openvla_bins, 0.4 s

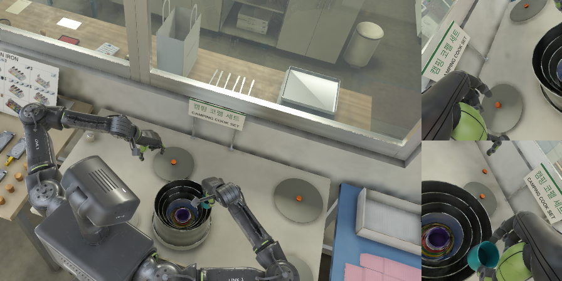R -12 216 1373, -8 61 78, -34 -76 56, 24, tips 15 20 124, 15 73 125, 6 45 63, -10 43 56, -22 42 51. L -230 57 1443, -10 62 78, -89 29 -35, 44, tips 15 -6 124, 15 -88 125, 6 -44 74, -10 -40 66, -21 -39 59. Base. Camera 1441, 9 -61 -78

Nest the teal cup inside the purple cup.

68 143 159 129 124 124 23 128 128 128 128 128 128 128 128 128 128 128 128 128 128 128 128 128 128 128 128 128 119 128 128 128 128 128 128 128 128 128 128 128 128 128 128 128 128 128 128
